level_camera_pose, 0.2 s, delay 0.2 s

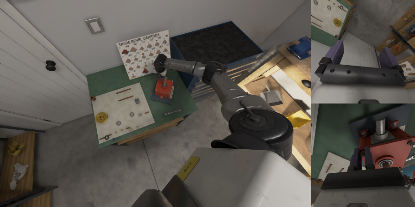R 31 699 507, 0 100 0, 94 0 -35, 12. L -510 195 -105, 0 100 0, -71 0 -71, 94. Base. Head -45 68. Camera 1628, 0 93 37, 100 0 0
R508675377500600500594500465012 L372549224500600500429500429094 B500500500 E500500

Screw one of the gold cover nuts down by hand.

R508674376500600500539500408022 L373549224
